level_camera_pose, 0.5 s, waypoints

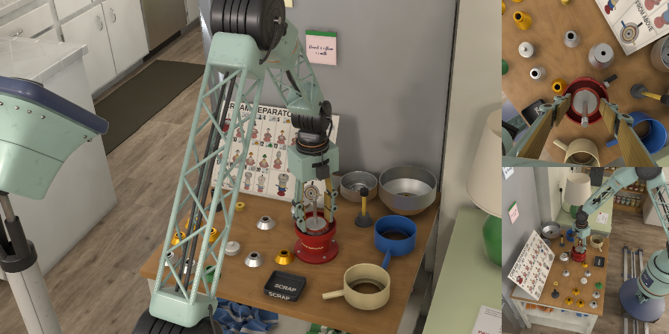R 92 1133 1470, 0 100 0, 90 0 43, 75. Base. Camera 1992, -4 54 84, 100 8 0
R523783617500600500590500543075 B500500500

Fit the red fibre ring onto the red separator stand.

R523783617500600500590500544090
